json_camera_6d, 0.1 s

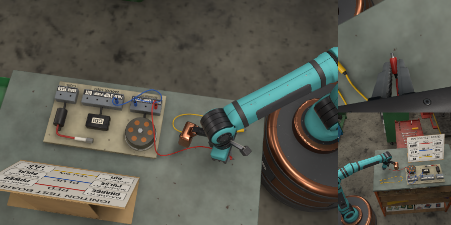R 196 145 1435, 24 48 85, -36 85 -38, 11. Base. Camera 1436, 1 -39 -92
{"arm": {"position": [0.196, 0.145, 1.435], "rotation": [0.900, 0.214, -0.379, -0.361, 0.853, -0.377], "gripper": 0.011}, "base": [0.000, 0.000, 0.000]}

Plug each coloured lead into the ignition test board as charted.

{"arm": {"position": [0.158, 0.085, 1.409], "rotation": [0.962, 0.261, -0.079, -0.271, 0.882, -0.385], "gripper": 0.000}, "base": [0.000, 0.000, 0.000]}
